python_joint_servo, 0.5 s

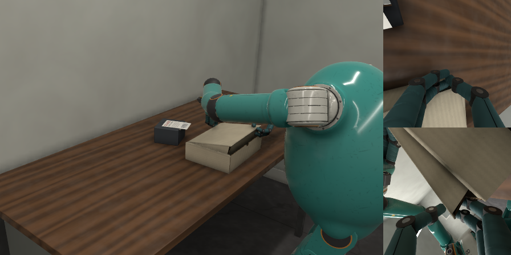R joints 6 41 2 114 -70 69 -27, 359 -169 113, 18 95 -25, -69 -6 -72, 11, tips 0 -10 139, 12 24 145, -12 11 141. L joints 85 7 -61 52 -107 61 -39, 562 -182 75, 18 -47 -87, -13 -88 45, 0, tips 0 5 144, 12 -3 146, -12 -3 146. Torso joints 473. Base. Camera -263 1205 704, 52 -76 -38, -82 -58 3
right.servo_j([0.101, 0.709, 0.034, 1.983, -1.224, 1.208, -0.464])
right.gripper.move(0.011)
right.move_thumb(0.000, -0.010, 0.139)
right.move_index(0.012, 0.024, 0.145)
right.move_middle(-0.012, 0.011, 0.141)
left.servo_j([1.487, 0.130, -1.059, 0.903, -1.860, 1.057, -0.676])
left.gripper.move(0.000)
left.move_thumb(0.000, 0.005, 0.144)
left.move_index(0.012, -0.003, 0.146)
left.move_middle(-0.012, -0.003, 0.146)
torso.move(0.473)
base.move(0.000, 0.000, 0.000)

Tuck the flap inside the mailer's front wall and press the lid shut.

right.servo_j([0.104, 0.707, 0.035, 1.981, -1.229, 1.202, -0.468])
right.gripper.move(0.007)
right.move_thumb(0.000, -0.012, 0.139)
right.move_index(0.012, 0.013, 0.141)
right.move_middle(-0.012, 0.014, 0.141)
left.servo_j([1.485, 0.130, -1.062, 0.915, -1.862, 1.060, -0.658])
left.move_thumb(0.000, 0.004, 0.144)
left.move_index(0.012, -0.003, 0.145)
left.move_middle(-0.012, -0.001, 0.145)
